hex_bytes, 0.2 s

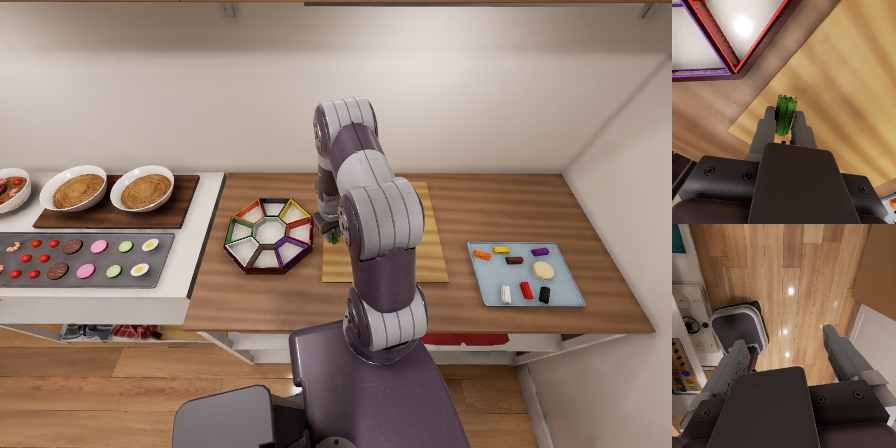R 523 592 -415, 0 100 0, 21 0 -98, 94. L -11 761 471, 1 100 1, 85 -2 53, 23. Base. Head 78 56. Camera 844, 0 83 56, 100 0 0

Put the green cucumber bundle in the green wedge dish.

8008008008008008000009CA5DA80C8097FF93BC7E800800800800800
